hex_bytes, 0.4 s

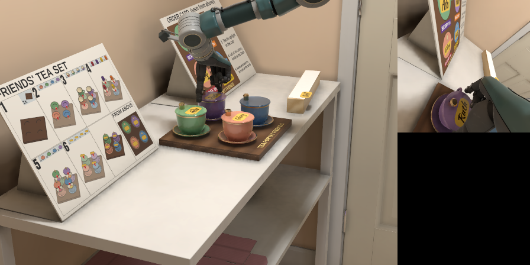R 23 559 1735, 1 100 -1, 55 0 84, 66, tips 15 -10 124, 15 98 126, 7 44 75, -10 40 66, -21 39 60. Base. Camera 1433, -1 36 93, 100 2 0

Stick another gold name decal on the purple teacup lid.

8048018488008008004A980080080080180C7FC800800800800800800800800800800800800
